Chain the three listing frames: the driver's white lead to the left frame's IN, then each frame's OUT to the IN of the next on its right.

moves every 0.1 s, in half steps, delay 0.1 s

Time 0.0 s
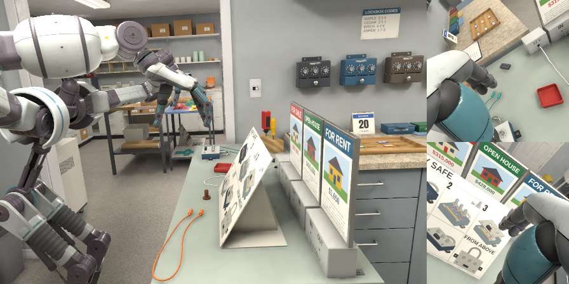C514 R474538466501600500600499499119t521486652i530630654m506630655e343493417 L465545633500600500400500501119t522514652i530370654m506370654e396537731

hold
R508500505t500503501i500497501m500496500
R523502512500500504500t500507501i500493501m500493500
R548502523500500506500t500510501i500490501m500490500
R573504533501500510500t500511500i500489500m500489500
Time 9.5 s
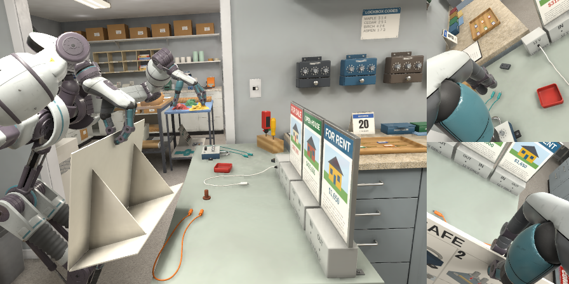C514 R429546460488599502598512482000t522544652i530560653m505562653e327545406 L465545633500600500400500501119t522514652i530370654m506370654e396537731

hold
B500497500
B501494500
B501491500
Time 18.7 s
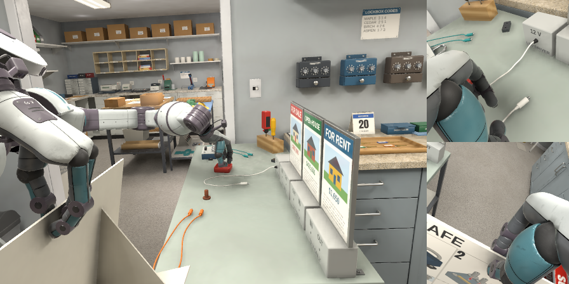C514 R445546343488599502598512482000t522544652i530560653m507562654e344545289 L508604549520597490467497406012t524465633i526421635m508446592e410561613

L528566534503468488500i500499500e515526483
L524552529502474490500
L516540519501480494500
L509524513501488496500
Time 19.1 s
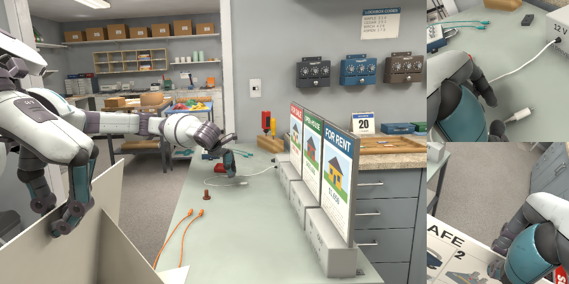C514 R445546343488599502598512482000t522544652i530560653m507562654e344545289 L514617556529596496488499401012t524465633i526419635m508446593e412567610

L505510505
L501502502500498498500
hold
hold
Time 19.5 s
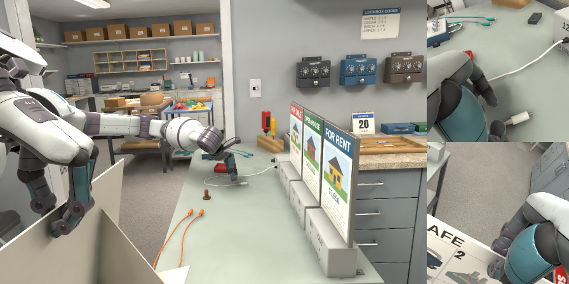C514 R445546343488599502598512482000t522544652i530560653m507562654e344545289 L516620558531595498494500400012t524465633i526419635m508446593e413568609

L511506497
L526514496
L534526496
L532534498502500500500
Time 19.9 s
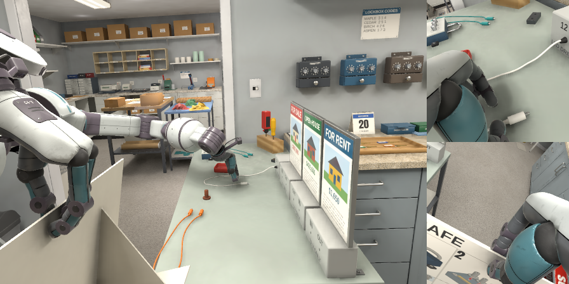C514 R445546343488599502598512482000t522544652i530560653m507562654e344545289 L518621558531595498494500400012t524465633i526419635m508446593e415569607

L521534497e516508486
L511526499
L502514500
L498508500
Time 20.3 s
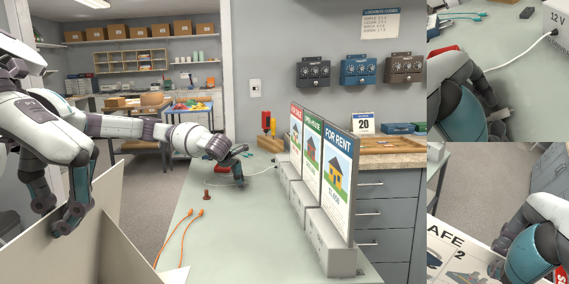C514 R445546343488599502598512482000t522544652i530560653m507562654e344545289 L523628557531595499495501400012t524465633i526419635m508446593e418571604

hold
L500502500
hold
hold
Lt500497500i500503500
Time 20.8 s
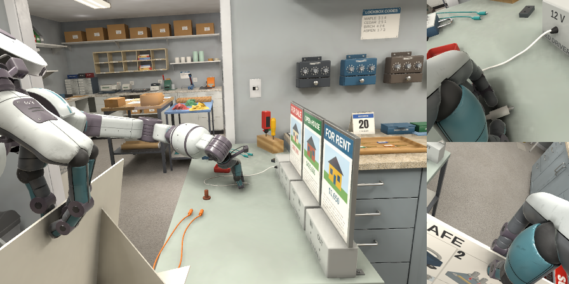C514 R445546343488599502598512482000t522544652i530560653m507562654e344545289 L523629557531595499494501400012t524464633i526419635m508446593e418572604

Lt500496500i500505500
hold
Li501505500
Li501505500
Lt500498500i501505500
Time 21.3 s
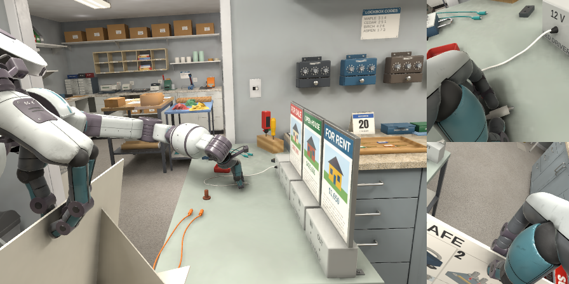C514 R445546343488599502598512482000t522544652i530560653m507562654e344545289 L523629557531595499494501400006t524461633i526424635m508446593e418572604

Lt500497500i500505500
Lt500497500i500505500
Lt500500501i499500500
Lt500494497i501506496m500500498
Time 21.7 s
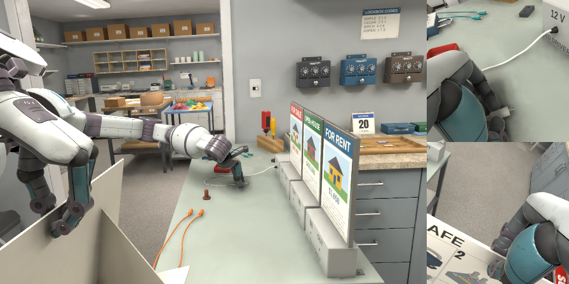C514 R445546343488599502598512482000t522544652i530560653m507562654e344545289 L523629557531595499494501400001t524459633i527430636m508446593e418572604

Lt502486493i503513491m500501496
Lt502480490i504519488
L500502500t503482491i504517490m500500496
Lt502484493i503515492m500500496
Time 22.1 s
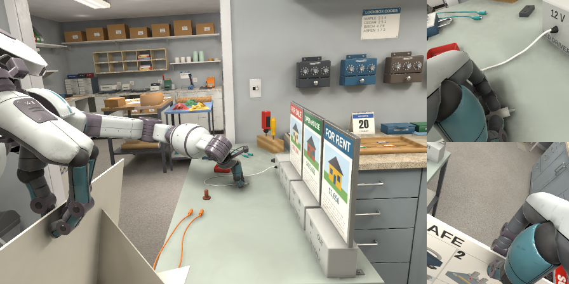C514 R445546343488599502598512482000t522544652i530560653m507562654e344545289 L523629557531595499494501400000t524457632i528431634m509446590e418572604

Lt501489495i502512494m500500496
L500498500i502511495m500500496
L502486500498500501500t502487494i503513493m500500496
L506470501496500501500m500500496
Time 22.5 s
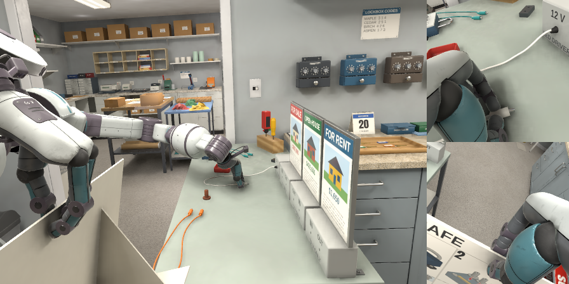C514 R445546343488599502598512482000t522544652i530560653m507562654e344545289 L523629557531595499494501400000t524457632i527431635m509446585e418572604

L518448501490502498500t502491496i501509495m500500496
L536440497484502496500t502492496i497507496m500500496
L562448491478500498500t502491496m500499497e524482486
L579468483477498500500e541488469
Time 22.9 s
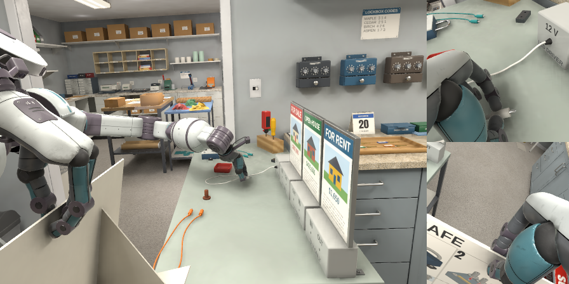C514 R445546343488599502598512482000t522544652i530560653m507562654e344545289 L527620557532595493494494400000t524457633i529432635m509446580e418570604

L576492478479496503500t502489495i501510495m500498499
L559510478481494503500t502487494i502512494
L535516484484496504500t503485492i503514492
L519512490489498501500t503483491i503515490
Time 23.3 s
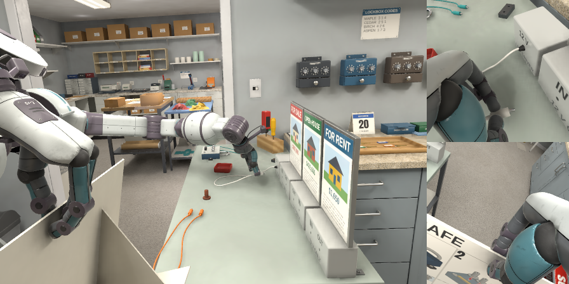C514 R445546343488599502598512482000t522544652i530560653m507562654e344545289 L541617552530593479497479402000t524457633i527431635m509444578e426569597

L507506498494500500500t504481490i504517489
Lt503485492i503514491
Rt506531486i498481490 Lt502489494i501510494m500500499
Lt501492496i501508496
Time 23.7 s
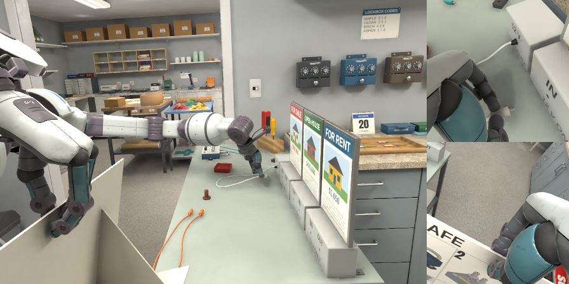C514 R445546343488599502598512482000t522544652i530560653m507562654e344545289 L543619551529592474498474404000t525456633i527432635m509444578e428570595

hold
L508502500500498500500
L523506500501498504500
L539508500500496506500
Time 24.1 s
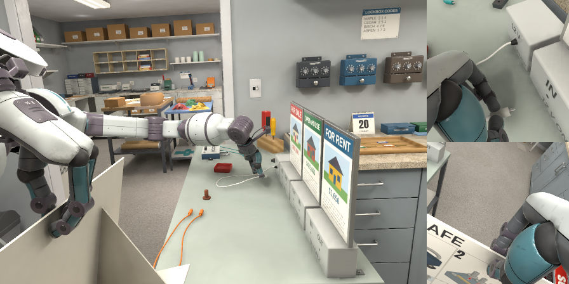C514 R445546343488599502598512482000t523544652i531560653m507562654e344545289 L544619551529592474498474404000t524457633i527431635m509444577e428570595

L550506498
L550506498501498502500t502490495i502509495m500500501e537490460
L544502499t502488494i502511494
L533498500t502486493i502512493
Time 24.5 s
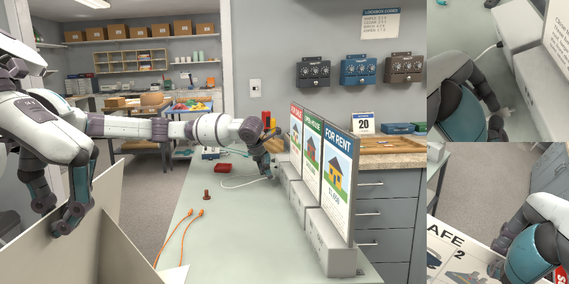C514 R445546343488599502598512482000t523544652i531560653m507562654e344545289 L552621550526593475500474404000t525457633i527431635m509444577e435570587

L521500499t502484492i503514491
L513500499i503514492
L506500500t502489495i502510494m500500499
Lt502490495
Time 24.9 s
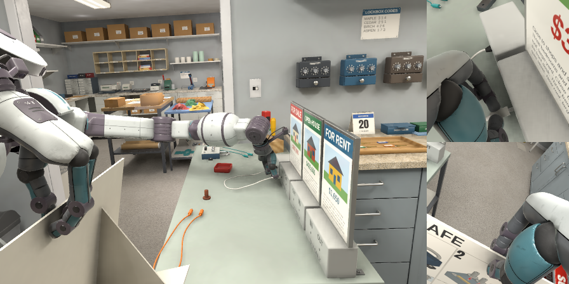C514 R445546343488599502598512482000t523544652i531560653m507562654e344545289 L557620550526593475501474403000t524456632i527431635m509444578e438569583

Lt502488494i502512493
Lt503486493i503514492m500500501
Lt503483491i503516490
L507500498t504481490i504518489
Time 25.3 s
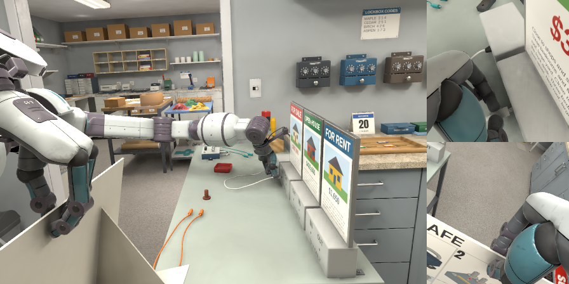C514 R445546343488599502598512482000t523544652i531560653m507562654e344545289 L557620550526593475501474403000t524456632i527431635m509444577e438569583

L512500495
L514498493
L512500495
hold
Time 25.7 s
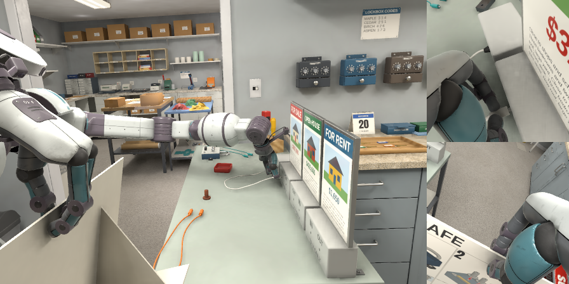C514 R445546343488599502598512482000t523544652i531560653m507562654e344545289 L558620550526593475501474403000t524456632i527431635m509444578e439569582

L511500497
hold
L512500495
L510500494
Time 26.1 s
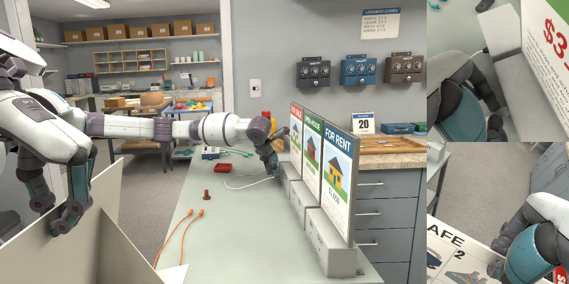C514 R445546343488599502598512482000t523544652i531560653m507562654e344545289 L559620550527593475501474403000t524456632i527431635m509444578e439569582

hold
L510500494
L512500495
hold
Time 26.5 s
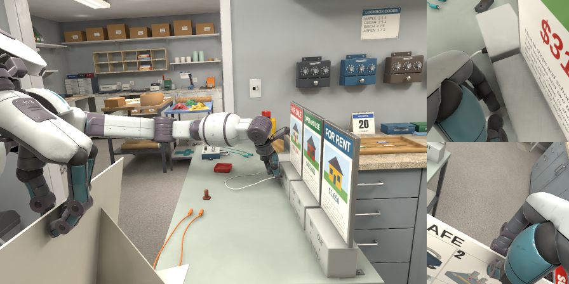C514 R445546343488599502598512482000t523544652i531560653m507562654e344545289 L559620550526593475501474403000t524456632i527431635m509444578e439569581

hold
L498502500500500500500
L494502500
L494502499
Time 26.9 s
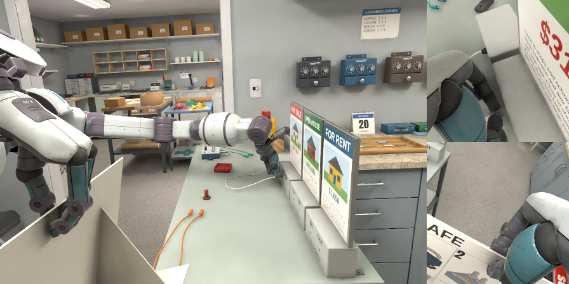C514 R445546343488599502598512482000t523544652i531560653m507562654e344545289 L559620550527593475501474403000t524456632i527431635m509444578e439569582

Rt505531487i498482491m499489494 Lt503483491i503516490
Lt503481490i504518489
hold
Ri500480490m502492495
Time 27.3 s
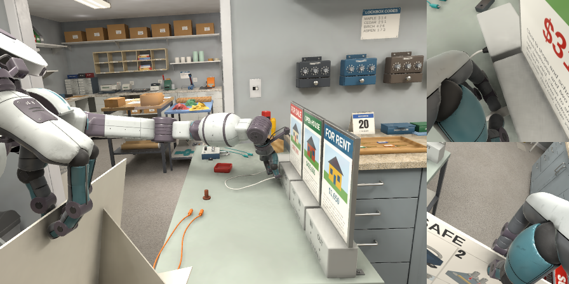C514 R445546343488599502598512482000t522544652i529561653m504561653e344545289 L559620550527593475501474403000t525456633i529431635m509444578e439569582

Rm503494497 Lt501490495i502510495
L496498501t501500500i501500500
Rm502493496 Lt500501500
Rm501491494 L498498501i501499500
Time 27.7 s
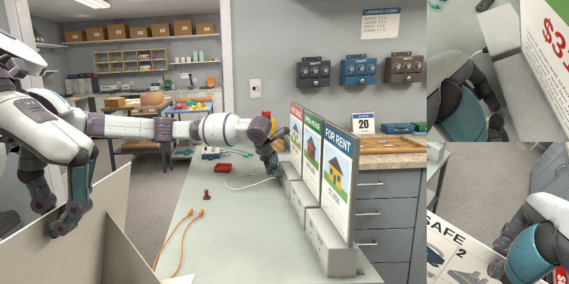C514 R445546343488599502598512482000t522544652i529561654m506562654e344545289 L559620550526593475501474403000t525456633i528431636m509444578e439569582

L498496501502502500500t499501499
L495494503t500501499i500499499
L495488505t500505500i499495499m500500501
L492480508500502500500t500508500i498489499m500501506
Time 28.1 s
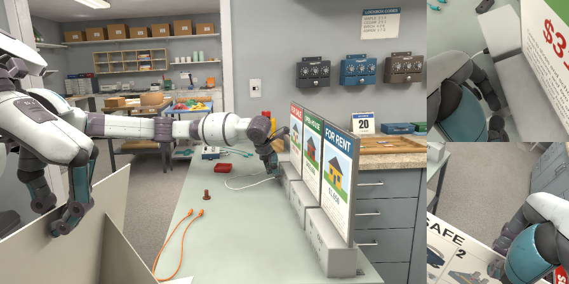C514 R445546343488599502598512482000t523544652i529561654m507561653e344545289 L558620550526594476500475403001t525458632i529429636m509444578e439569583

L487464519502506500500t499507501m500500507
L477444540506512500500t499503500i498494500m500500507
L473434563509516498500t499500501m500500507e463466557
L470440583509516496500m500501506e453466564
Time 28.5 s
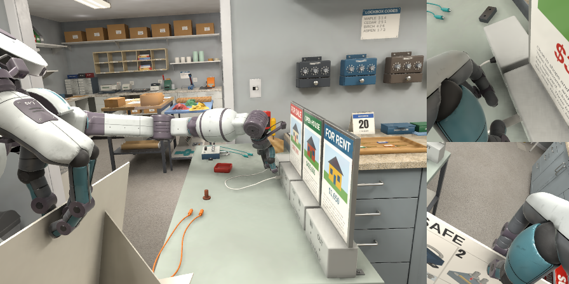C514 R445546343488599502598512482000t523544652i529561654m507562653e344545289 L556613554525594477496477403014t525465633i527419635m509444585e436566587

L471454596509516496500m500501505e446472565
L474462601509518496500m500501503e443480562
L475472605509518496500e439482561
L477478606507518496500m500500501e440480557
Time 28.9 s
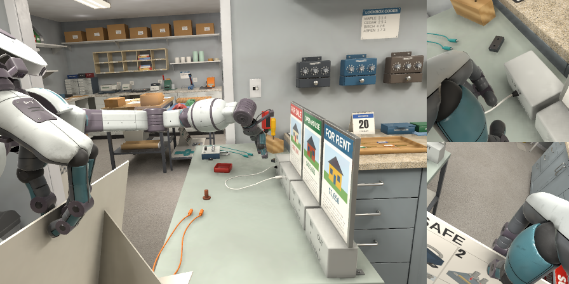C514 R445546343488599502598512482000t523544652i529561654m507562653e344545289 L550602573525595481484484403012t524465634i526419635m509446592e426560600

L476482610507518496500
L474484609507518496500
L474488609510518494500
L474492609510518494500
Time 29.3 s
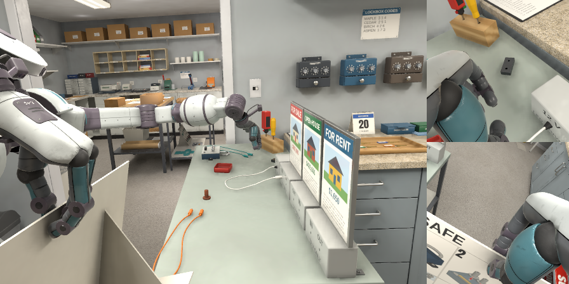C514 R445546343488599502598512482000t523544652i529561654m507562653e344545289 L546599595525595483471490405012t524465634i526419635m509446593e413557611

L476498610510518494500e434488541
L476502610508520494500e432488538
L475512607510522492500e437488536
L475522607510522492500
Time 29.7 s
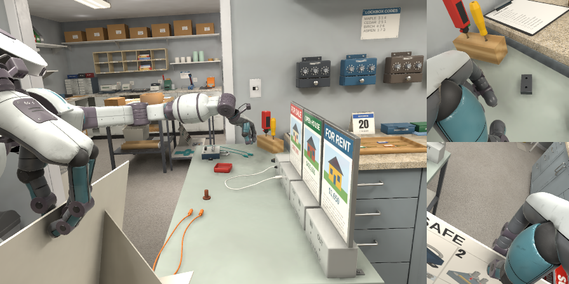C514 R445546343488599502598512482000t523544652i529561654m507562653e344545289 L541598617526595485459497409012t524465634i526419635m509446593e401555619

L475534605510522492500
L476542603510522492500
L477550599511524490500
L478554595511524490500
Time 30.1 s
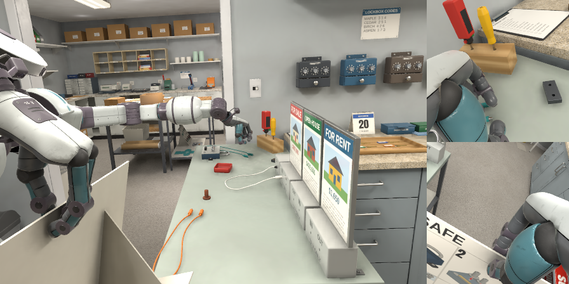C514 R445546343488599502598512482000t523544652i529561654m507562653e344545289 L536604638528595488445506417012t524465634i526419635m509446593e390555625

L479556590509522490500
L482554580509520490500
L486544564506516491500e486504505
L491534545506512493500e493500502
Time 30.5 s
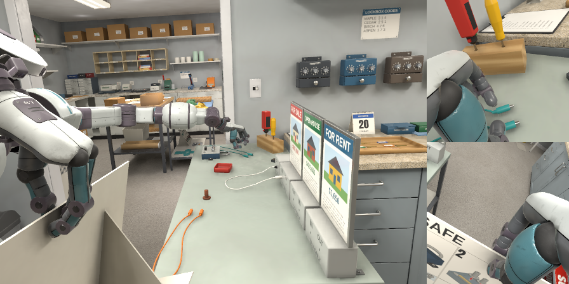C514 R445546343488599502598512482000t523544652i529561654m507562653e344545289 L533614656532594490433515428012t524465634i526419635m509446593e383557627

L495520526503508497500
L497510512
hold
hold
